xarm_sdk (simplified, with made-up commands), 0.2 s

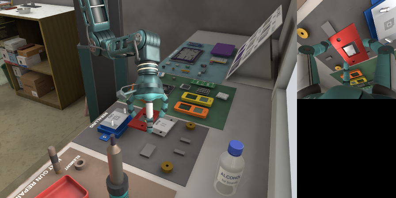R 398 240 77, 0 1 -100, -100 -8 0, 85, tips 0 -49 152, 46 26 152, -43 25 152. Base. Camera 982 251 518, -85 -2 -53, -2 100 0
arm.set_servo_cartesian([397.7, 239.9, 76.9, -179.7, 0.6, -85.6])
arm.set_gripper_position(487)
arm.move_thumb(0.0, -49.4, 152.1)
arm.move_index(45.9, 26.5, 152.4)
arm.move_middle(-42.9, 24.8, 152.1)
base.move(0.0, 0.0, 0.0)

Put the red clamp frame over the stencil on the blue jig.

arm.set_servo_cartesian([373.9, 190.2, 76.8, -179.8, 0.5, -85.2])
arm.set_gripper_position(403)
arm.move_thumb(0.0, -42.6, 151.4)
arm.move_index(33.8, 19.4, 151.3)
arm.move_middle(-33.9, 21.3, 151.1)
